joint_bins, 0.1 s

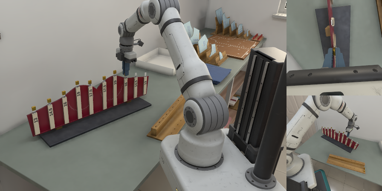R joints 79 44 76 0 59 -107, 182 -636 204, 1 -1 -100, -46 89 -2, 6. Torso joints 532. Base. Camera 461 682 768, -25 -85 -46, -97 26 4

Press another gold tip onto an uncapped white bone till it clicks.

128 127 129 128 128 128 49 128 128 128 128
